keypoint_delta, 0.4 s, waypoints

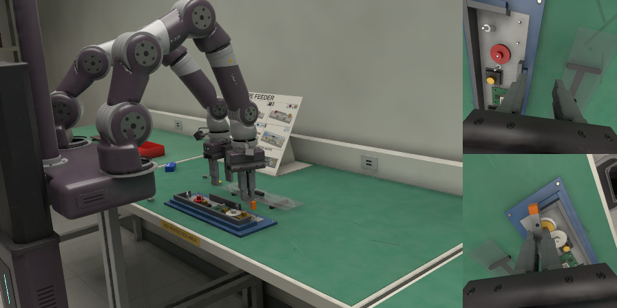R 14 442 1312, -1 100 -1, -95 -1 -30, 11. L -57 455 1510, 0 100 -1, 78 1 62, 44. Base. Camera 527, -2 24 97, 100 6 0

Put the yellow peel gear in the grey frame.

R506511537487500505514501499 L481501607500500501500500501 B500500500
